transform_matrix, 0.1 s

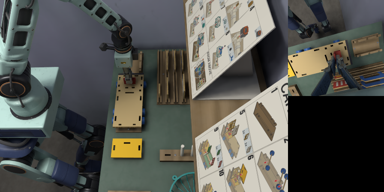R 362 180 85, 0 0 -100, 0 100 0, 5. Base. Camera 515 -562 1024, -8 57 -82, 100 3 -7
matrix: -1.000 0.004 0.003 0.362 0.004 1.000 0.000 0.180 -0.003 0.000 -1.000 0.085; gripper: 0.005
base: 0.000 0.000 0.000

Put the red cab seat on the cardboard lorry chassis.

matrix: -1.000 0.004 0.003 0.362 0.004 1.000 0.000 0.180 -0.003 0.000 -1.000 0.081; gripper: 0.000
